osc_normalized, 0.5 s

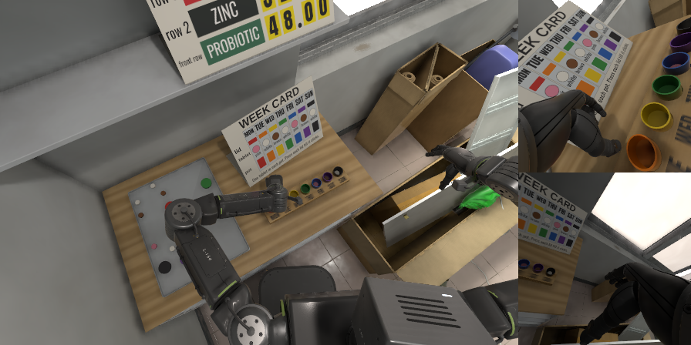R 419 -315 372, 0 0 -100, 100 0 0, 81, tips 13 -10 103, 18 89 104, 3 90 105, -11 90 102, -24 88 86. L 496 106 73, 0 0 -100, -100 4 0, 29, tips 13 -11 104, 13 -68 105, 5 -36 62, -9 -34 56, -18 -33 50. Base. Camera 174 173 1009, 39 0 -92, -6 -100 -3

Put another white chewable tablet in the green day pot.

[0.000, 0.002, 0.001, 0.000, 0.000, 0.000, -1.00, 0.000, 0.000, 0.000, 0.000, 0.000, 0.000, 0.000, 0.000, 0.000, 0.000, 0.000, 0.000, 0.000, 0.000, 0.000, -0.062, 0.742, -0.003, -0.003, 0.003, 0.277, 0.30, 0.000, 0.000, 0.000, 0.000, 0.000, 0.000, 0.000, 0.000, 0.000, 0.000, 0.000, 0.000, 0.000, 0.000, 0.000, 0.000, 0.000, 0.000]
